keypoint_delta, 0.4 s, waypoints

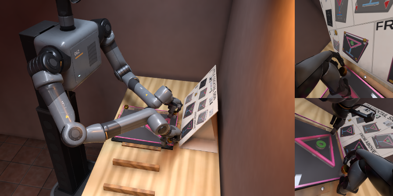R 122 969 953, 0 100 1, 75 -1 66, 23, tips 17 19 107, 26 73 109, 6 44 75, -13 40 66. L 162 970 1173, 0 100 0, -54 0 -84, 23, tips 17 -19 107, 26 -74 108, 6 -44 75, -13 -41 66. Base. Camera 1006, 1 59 81, 100 -1 0

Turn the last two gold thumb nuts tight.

R501499500501500503495500497t501502501i500498501m500500500r500500500 L501498500500500504496500496t501498500i500502501m500500499r500500499
